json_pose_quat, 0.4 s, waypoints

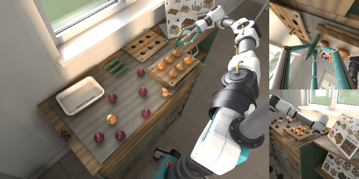R 424 -660 117, 47 71 -53, -85 52 -5, 14, tips 0 -23 200, 5 6 199, -7 6 199. Base. Camera 136 308 969, 32 -46 -83, -83 -56 -1
{"arm": {"position": [0.424, -0.660, 0.117], "rotation": [0.435, -0.439, 0.756, 0.218], "gripper": 0.014, "thumb": [0.000, -0.023, 0.200], "index": [0.005, 0.006, 0.199], "middle": [-0.007, 0.006, 0.199]}, "base": [0.000, 0.000, 0.000]}

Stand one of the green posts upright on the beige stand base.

{"arm": {"position": [0.424, -0.660, 0.110], "gripper": 0.000, "thumb": [0.000, -0.010, 0.197], "index": [0.004, 0.001, 0.198], "middle": [-0.004, -0.003, 0.196]}}
